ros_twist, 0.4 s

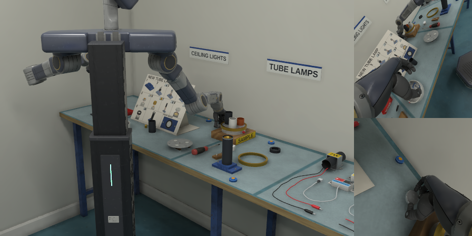R 584 -510 19, 0 0 -100, 91 -41 0, 23, tips 17 20 107, 17 72 108, 7 44 67, -10 40 59, -21 40 53. L 479 97 228, 0 0 -100, -8 100 0, 52, tips 15 -13 124, 24 -81 125, 6 -80 125, -10 -40 66, -21 -39 60. Base. Camera -1811 -282 858, 95 0 -31, 0 -100 0

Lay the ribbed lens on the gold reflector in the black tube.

right_twist: {linear: {x: -0.001, y: 0.001, z: 0.152}, angular: {x: 0.00, y: 0.00, z: 0.00}}
right_gripper: {position: 0.007}
right_thumb: {thumb_x: 0.000, thumb_y: 0.000, thumb_z: 0.000}
right_index: {index_x: 0.000, index_y: 0.000, index_z: 0.000}
right_middle: {middle_x: 0.000, middle_y: 0.001, middle_z: -0.008}
right_ring: {ring_x: 0.000, ring_y: 0.003, ring_z: -0.005}
right_little: {little_x: -0.001, little_y: 0.001, little_z: -0.005}
left_twist: {linear: {x: 0.000, y: 0.000, z: 0.000}, angular: {x: 0.00, y: 0.00, z: 0.00}}
left_gripper: {position: 0.052}
left_thumb: {thumb_x: 0.000, thumb_y: 0.000, thumb_z: 0.000}
left_index: {index_x: 0.000, index_y: 0.000, index_z: 0.000}
left_middle: {middle_x: 0.000, middle_y: 0.000, middle_z: 0.000}
left_ring: {ring_x: 0.000, ring_y: 0.000, ring_z: 0.000}
left_little: {little_x: 0.000, little_y: 0.000, little_z: 0.000}
cmd_vel: {linear: {x: 0.000, y: 0.000}, angular: {z: 0.000}}
